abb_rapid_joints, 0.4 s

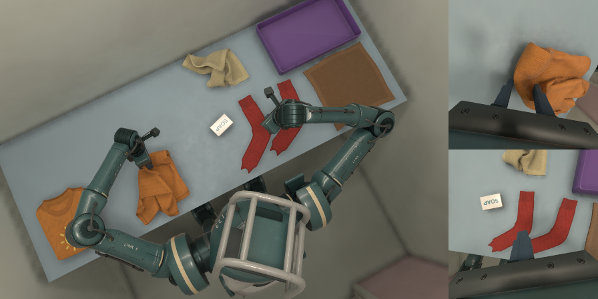R joints 112 67 -77 129 107 -99 45, 350 -237 976, 25 8 -96, 35 -94 1, 0. L joints -53 146 43 98 -50 77 131, 427 212 845, -26 1 -97, -97 -1 26, 40. Torso joints 238. Base. Camera 193 17 2061, 12 -6 -99, -45 -89 0
T_ROB_R: MoveAbsJ [112.3,67.3,-77.3,129.2,107.1,-99.0,44.5], vmax, fine, tool0;
T_ROB_R: g_MoveTo 0.0;
T_ROB_L: MoveAbsJ [-52.7,146.1,42.9,97.7,-50.2,76.8,131.2], vmax, fine, tool0;
T_ROB_L: g_MoveTo 40.2;
Set_torso [237.6];
Set_base [0.0,0.0,0.0];

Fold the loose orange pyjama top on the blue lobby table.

T_ROB_R: MoveAbsJ [112.5,67.2,-77.2,129.2,107.3,-99.1,44.5], vmax, fine, tool0;
T_ROB_R: g_MoveTo 2.1;
T_ROB_L: MoveAbsJ [-47.5,141.1,47.7,100.5,-56.3,78.3,134.5], vmax, fine, tool0;
Set_torso [236.5];
Set_base [-0.2,0.0,0.0];
